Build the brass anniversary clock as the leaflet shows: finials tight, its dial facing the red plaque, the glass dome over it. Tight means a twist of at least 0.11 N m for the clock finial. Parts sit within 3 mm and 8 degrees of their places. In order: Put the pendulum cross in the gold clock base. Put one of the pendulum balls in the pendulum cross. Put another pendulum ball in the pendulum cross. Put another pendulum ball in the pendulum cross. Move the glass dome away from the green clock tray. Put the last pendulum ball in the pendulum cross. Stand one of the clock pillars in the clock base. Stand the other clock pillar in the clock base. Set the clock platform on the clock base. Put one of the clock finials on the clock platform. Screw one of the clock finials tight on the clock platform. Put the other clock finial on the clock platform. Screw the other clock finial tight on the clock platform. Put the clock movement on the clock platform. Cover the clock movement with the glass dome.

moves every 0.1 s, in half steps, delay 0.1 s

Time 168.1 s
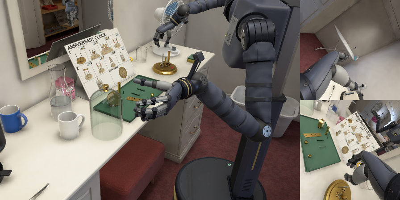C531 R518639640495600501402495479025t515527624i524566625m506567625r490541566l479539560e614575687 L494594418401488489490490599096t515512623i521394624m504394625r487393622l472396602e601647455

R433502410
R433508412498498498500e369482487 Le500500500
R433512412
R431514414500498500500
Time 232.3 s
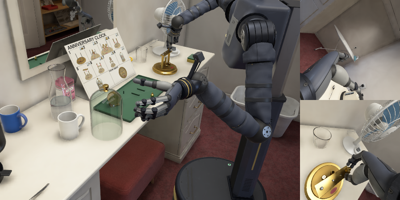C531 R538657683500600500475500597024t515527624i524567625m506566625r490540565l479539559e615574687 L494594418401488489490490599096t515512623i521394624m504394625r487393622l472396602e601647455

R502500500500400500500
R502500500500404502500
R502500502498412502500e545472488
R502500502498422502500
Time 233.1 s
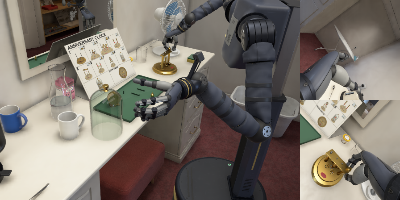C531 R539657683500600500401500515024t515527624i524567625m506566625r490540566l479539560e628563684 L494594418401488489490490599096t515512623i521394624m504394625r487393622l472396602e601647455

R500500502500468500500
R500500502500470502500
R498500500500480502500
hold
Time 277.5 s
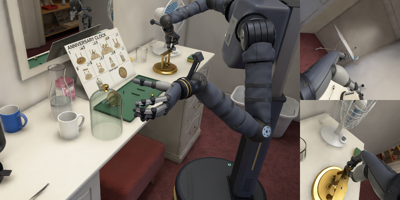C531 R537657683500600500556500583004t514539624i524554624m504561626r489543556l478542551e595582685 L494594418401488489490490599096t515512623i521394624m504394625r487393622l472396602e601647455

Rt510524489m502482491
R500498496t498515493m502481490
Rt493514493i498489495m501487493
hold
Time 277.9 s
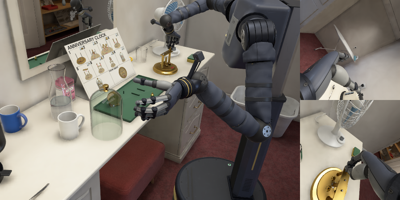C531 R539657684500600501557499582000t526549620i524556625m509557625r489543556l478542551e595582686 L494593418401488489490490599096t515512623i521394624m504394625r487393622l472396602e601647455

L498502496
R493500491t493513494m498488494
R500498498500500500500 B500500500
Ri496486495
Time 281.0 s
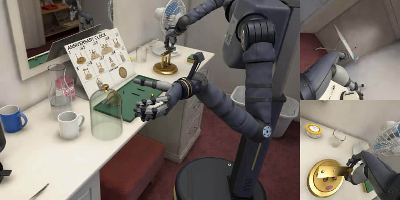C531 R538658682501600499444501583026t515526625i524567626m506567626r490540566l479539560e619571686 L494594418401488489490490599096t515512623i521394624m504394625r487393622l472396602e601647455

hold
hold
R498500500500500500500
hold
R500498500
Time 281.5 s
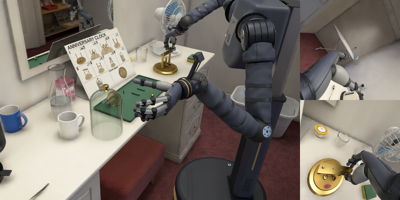C531 R538658682500600500441501581025t515527625i524567626m506567626r490540566l479539560e620570686 L494594418401488489490490599096t515512623i521394624m504394625r487393622l472396602e601647455

R502498502
R506498504
R508500505
R506500502
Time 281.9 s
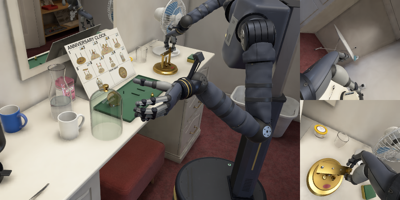C531 R539657682500600500441501581025t515527625i524567626m506567626r490540566l479539560e621569686 L494594418401488489490490599096t515512623i521394624m504394625r487393622l472396602e601647455

hold
hold
Rt500506500i500494500m500495500
hold
Ri500494500m500494500
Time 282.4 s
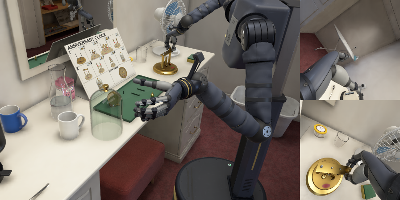C531 R539657683500600500441501581017t515531625i524563626m506564626r490540566l479539560e621569686 L494594418401488489490490599096t515512623i521394624m504394625r487393622l472396602e601647455

Rt500505500i500493500m500494500
Rt500505500i500494500m500494500
Rt500505500i499493500m500499500
R500500500t501509497i499495498m500496497r500500499l500500499
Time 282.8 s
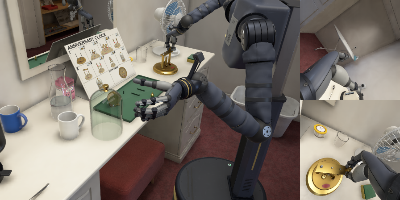C531 R539657683500600500441501581010t515534625i524557627m506560626r490540566l479539560e621569686 L494594418401488489490490599096t515512623i521394624m504394625r487393622l472396602e601647455

Rt502518493i498492496m500491495r500500497l500500497
Rt503521491i498491495m500489494l501500497
Rt502516494i498493497m500491496r500500497l501501497
Rr500500497l501501497
R500498500500510500500
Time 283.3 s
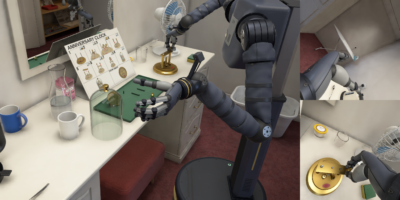C531 R539658683500600499441501581007t515536624i524556625m507559625r490540563l479539556e621569686 L494594418401488489490490599096t515512623i521394624m504394625r487393622l472396602e601647455

R500498500500528500500r500500497l500500498
R500498500500542500500r500501497l500500498
R500498500500546500500
R500498500500548500500r500501497l500501498
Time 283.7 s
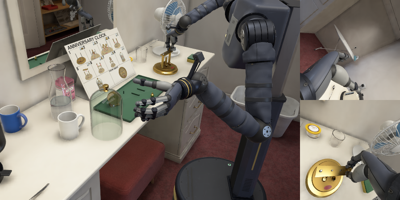C531 R539657682500600499460501592007t514536624i524556625m507560625r490540559l479540553e616573686 L494594418401488489490490599096t515512623i521394624m504394625r487393622l472396602e601647455

R502498500500548500500t504518493m499489495
R502498500500546500500t506520492i498493497m498487494r500501498
R502498500500546498500t507523491i498492497m498485494l500501499
R502498500500540498500m499486494r500501499
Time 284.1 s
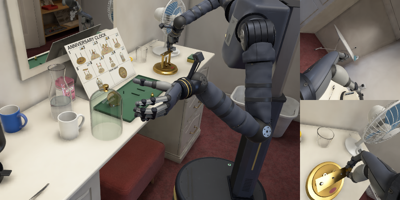C531 R539658682499600499494501600007t512536624i524556625m506560625r490541557l478541552e608577687 L494594418401488489490490599096t515512623i521394624m504394625r487393622l472396602e601647455

R502498500500528500500t508522491i498491496r500501499
R502498500500518500500r500502499
R502498500500516500500
R502498500500516500500
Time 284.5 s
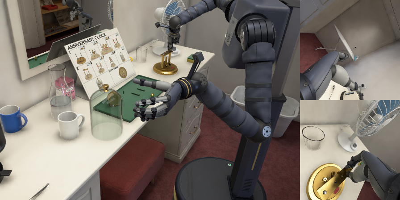C531 R539658683499600500516501599005t511537623i525554624m507560625r490543556l478542551e604579687 L494594418401488489490490599096t515512623i521394624m504394625r487393622l472396602e601647455

R502500500500494500500
Rt511522491i497493497m498486493
R502498500
hold
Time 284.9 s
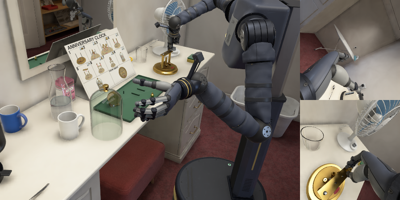C531 R539658682499600500513500599005t512537623i524555624m506560625r490543556l478542551e605579687 L494594418401488489490490599096t515512623i521394624m504394625r487393622l472396602e601647455

hold
R502498500t506512496i499496498m501493497
Rt501501500i500499500m500499500
Rt500499500i500501500m500501500
Rt500498500i500503500m500502500
Rt501497500i500504500m500504500
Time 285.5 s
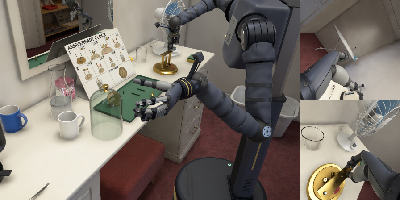C531 R539658683499600500513500599010t511534624i525557625m505561625r490543556l478542551e605579687 L494594418401488489490490599096t515512623i521394624m504394625r487393622l472396602e601647455

Rt501493500i500508500m500507500r500499502l500499501
Rt503492500i500509500m501505500r500498504l500499504
Rt503495500i499508500r500496505l500499503
Ri499503501m501500500r500498506l501499505
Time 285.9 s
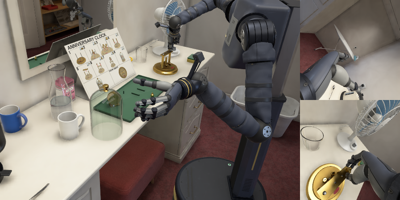C531 R539658683500600500513500599023t513528624i525565625m505567625r490542558l478540553e605579687 L494594418401488489490490599096t515512623i521394624m504394625r487393622l472396602e601647455

Rr500500504
R496494502r500501503l500500503
R489482507r500500502l500500502
R481472508r500500502
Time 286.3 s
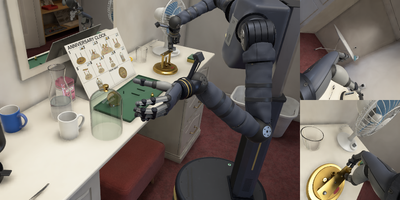C531 R538656683499600500513501599025t514527624i524567626m506567625r490541564l478540558e605579687 L494594418401488489490490599096t515512623i521394624m504394625r487393622l472396602e601647455

R473466506r500500502
R469468489500496500500t501501500i500498499m500499499l501499501
R465476463500484500500t501505499i500496499m500497499r500500499l501500500
R469488445500474500500t501500500i500499500m500499500r500500501l500500501
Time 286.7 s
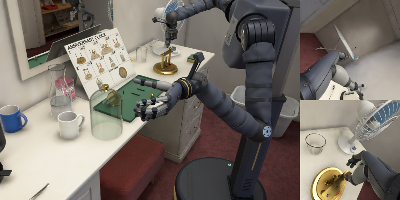C531 R533650682499600499510501599023t515527624i524566625m506566625r490541566l479539559e601580686 L494594418401488489490490599096t515512623i521394624m504394625r487393622l472396602e601647455

R471494437500468500500t500503500i500498500m500498500r500500499l500500499
R475498438500464500500t500498501i500502501m500501501r500500501l500500501
R477500440500462500500i500501500
R481504444500462500500
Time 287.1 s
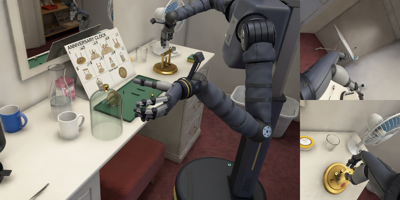C531 R526649669500600499485501599021t515529624i524565626m506565625r490540566l479539559e596582686 L494594418401488489490490599096t515512623i521394624m504394625r487393622l472396602e601647455

R484506446500464500500
R486506447500464500500
R488508449500462500500
R488510451500462500500
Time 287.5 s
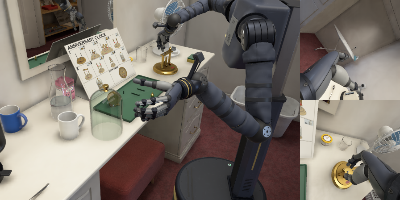C531 R523650657500600500459500591022t515528624i524565625m506566625r490541566l479539560e594584685 L494594418401488489490490599096t515512623i521394624m504394625r487393622l472396602e601647455

R490510451498462500500
R492510453498464500500e492498499
R492510453500464502500
R492510455500462502500
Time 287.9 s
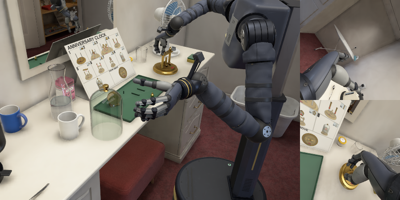C531 R521652647501600500435501576023t515528624i524565625m506566625r490541566l479539560e591585685 L494594418401488489490490599096t515512623i521394624m504394625r487393622l472396602e601647455

R494512455500462500500
R494512455500464500500
R494514455500464500500
R494514455498462500500
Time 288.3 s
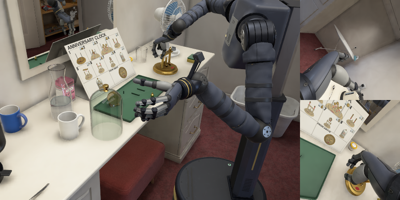C531 R519655637500600500416500555023t515528624i524565625m506566625r490541566l479539560e590587684 L494594418401488489490490599096t515512623i521394624m504394625r487393622l472396602e601647455

R494514455498462500500
R494514457500462500500
R496514457500462502500
R496514455500464502500
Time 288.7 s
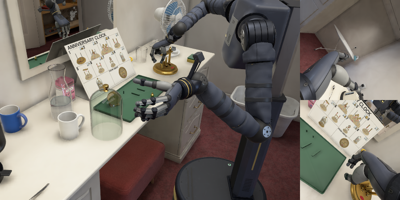C531 R518658627501600500404501529023t515528624i524565625m506566625r490541566l479539560e588589683 L494594418401488489490490599096t515512623i521394624m504394625r487393622l472396602e601647455

R496514455500464500500
R494516455500462500500
R494516455498462500500
R494516455498464500500e479504492
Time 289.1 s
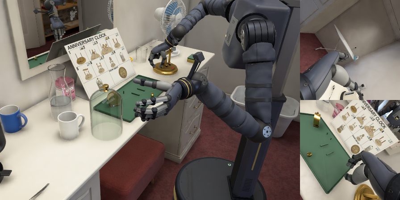C531 R516662616500600500400500497023t515528624i524565625m506566625r490541566l479539560e585591682 L494594418401488489490490599096t515512623i521394624m504394625r487393622l472396602e601647455

R494516453500464500500e473506490
R494518451500462500500e473508490
R494520451500462500500e471510488
R494520451500464500500e467512483
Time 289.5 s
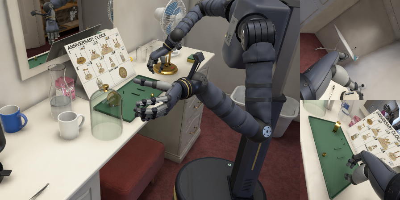C531 R515665607500600501404501473023t515528624i524565625m506566625r490541566l479539560e578593679 L494594418401488489490490599096t515512623i521394624m504394625r487393622l472396602e601647455

R492520447498464500500e463512481
R493520443498464500500e460510479
R493522443500464502500e456510474
R491522443500466502500
